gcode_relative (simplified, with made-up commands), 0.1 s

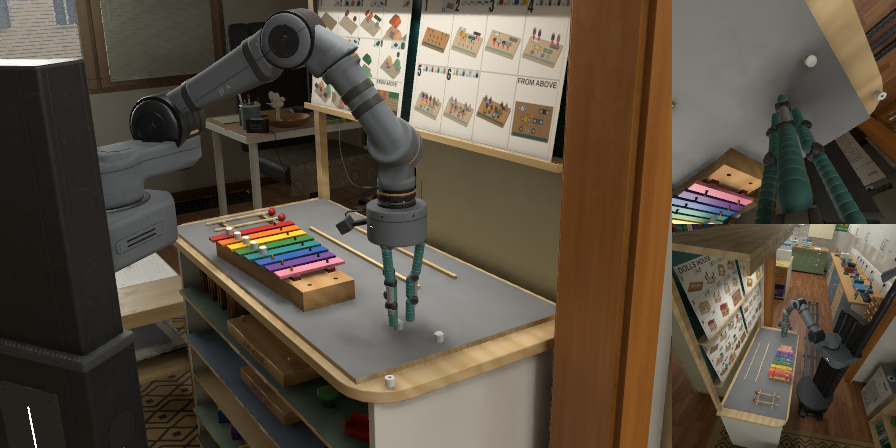R 260 -443 38, 0 0 -100, -57 -82 0, 24. Base. Camera -839 -883 586, 85 43 -31, 44 -90 -4

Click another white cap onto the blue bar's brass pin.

G91 G1 X-0.2 Y-0.1 Z-2.2
